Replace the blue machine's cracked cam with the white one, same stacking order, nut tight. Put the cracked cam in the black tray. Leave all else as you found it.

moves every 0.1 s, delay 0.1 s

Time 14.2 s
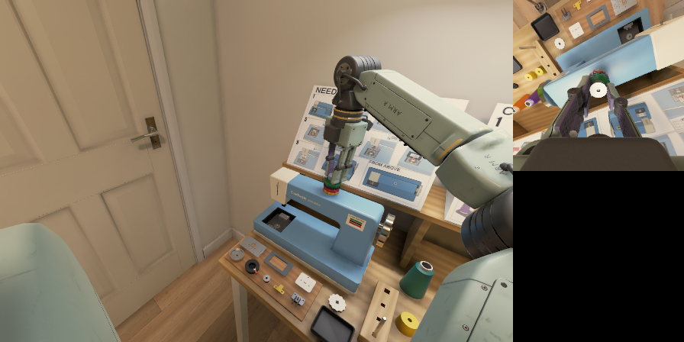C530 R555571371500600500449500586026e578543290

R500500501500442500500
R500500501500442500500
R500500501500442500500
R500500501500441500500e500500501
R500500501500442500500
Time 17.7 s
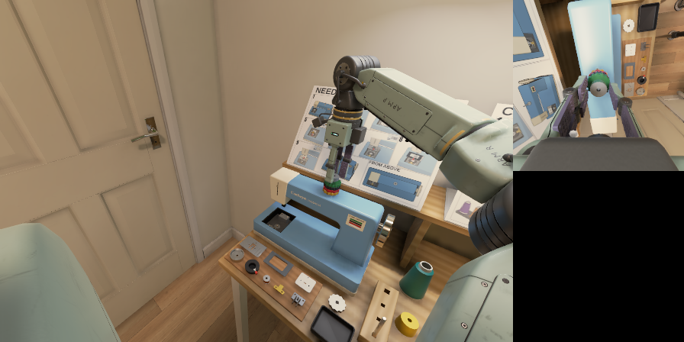C530 R555571371500600500420500439036e576539288

R500500500501558500500
R500500500500559500500e501502501
R500499500500558500500
R500500500500557500500e501502501
R500500500500558500500
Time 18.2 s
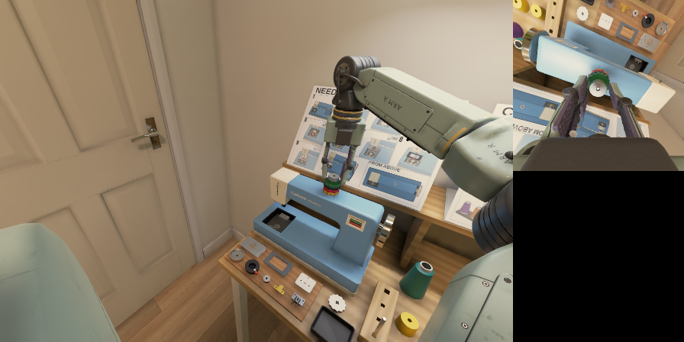C530 R555571371500600500409500541036e576537287

R500501500500558500500e501504502
R500500500500558500500e501503501
R500500500500559500500e501501500
R500499500500558500500e500500500
R499500500500559500500
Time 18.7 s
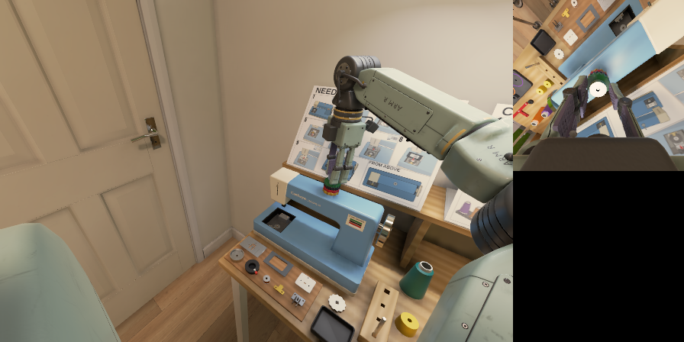C530 R555571371500600500495500600036e576538288

R500501500500557500500e500500500
R500500500500557500500
R500500500500553500464e498495498
R500499500500534500500
hold
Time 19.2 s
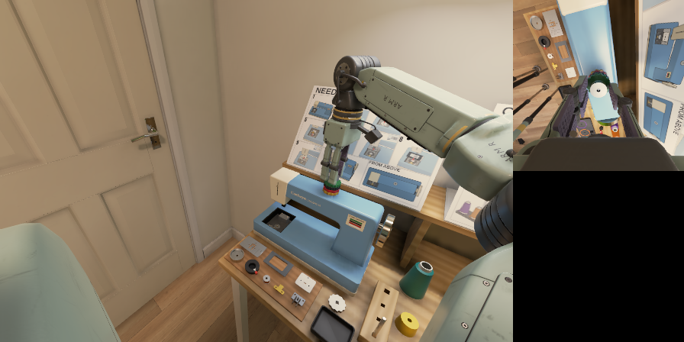C530 R555571371500600500582500557035e576536287

R501500500500502500500
hold
hold
hold
hold
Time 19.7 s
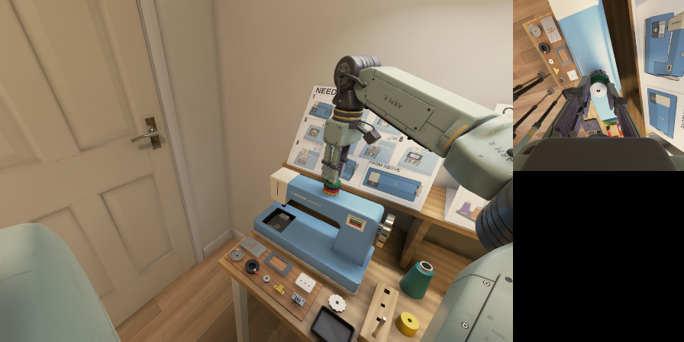C530 R555571371500600500584500554026e575536287

R500500500500496500500
R500500500500476500500
R500500500500454500500
R500500500500444500500
R500500500500443500500
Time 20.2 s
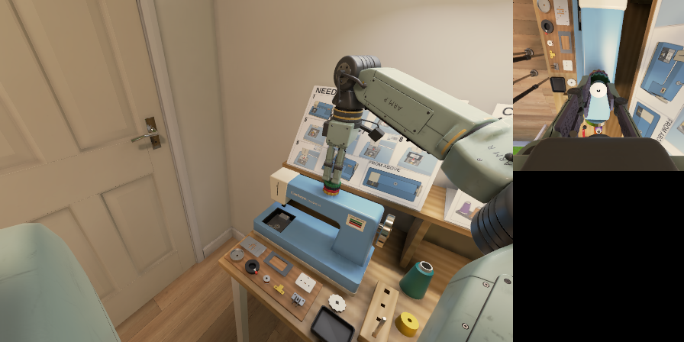C530 R555571371500600500552500585026e576538288

R500500500500441500500
R501500500500442500500
R501500500500442500500
R501500501500442500500
R500500501500443500500
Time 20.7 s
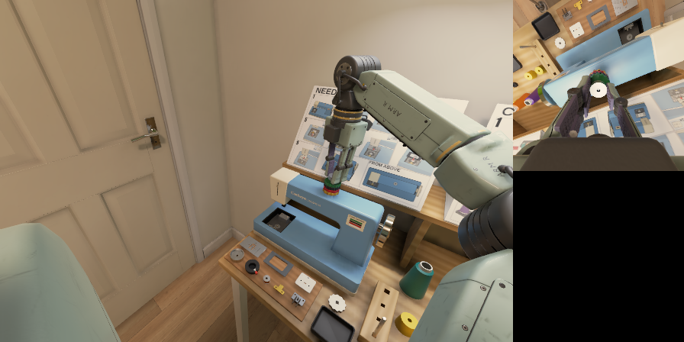C530 R555571371500600500449500586026e578544290

R500500501500442500500
R500500501500442500500
R500500501500442500500e500502501
R500500501501442500500
R500500501501441500500
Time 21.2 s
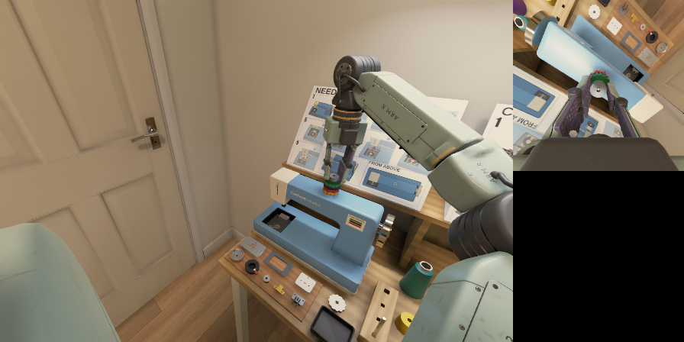C530 R555571370500600499400500496026e579547292

R500500502500441500500e499497499
R499500502500442500500
R499500501500443501500
R499500501500442501500e499497499
R499500501500441501500
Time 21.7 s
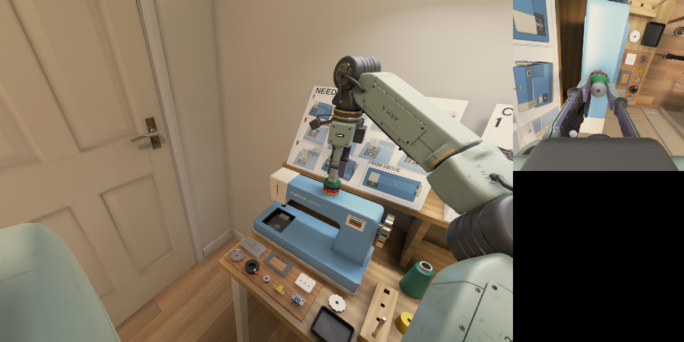C530 R555571370500600500457500410026e579548293

R499500501500441500500
R499500501500442500500e500501501
R498500501500443501500e499496498
R499500500500442500500
R499500500500446500500
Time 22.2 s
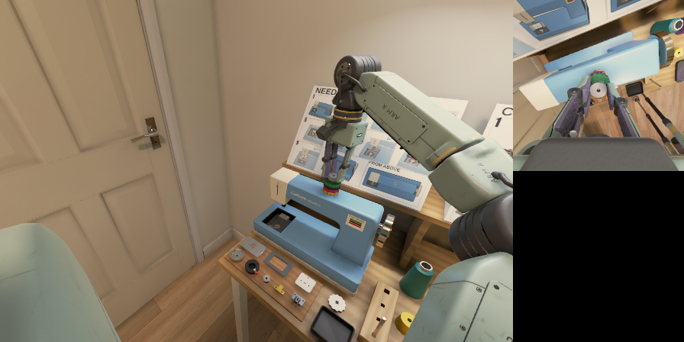C530 R555571371500600500559500420026e579547292

R499500500500465500500
hold
hold
hold
R499500500500500500510
